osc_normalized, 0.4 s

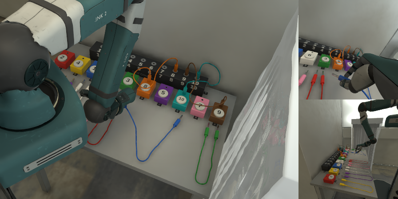R 399 157 832, 22 34 -91, 97 2 25, 2, tips 17 35 124, 16 58 126, 7 45 63. Base. Camera -12 -411 1653, 46 48 -75, 79 -60 9

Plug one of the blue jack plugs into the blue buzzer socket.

[-0.338, 0.390, 0.025, -0.446, -0.224, 0.760, 1.00, 0.000, 0.000, 0.000, 0.000, 0.000, 0.000, 0.000, 0.000, 0.000, 0.000, 0.000, 0.000]
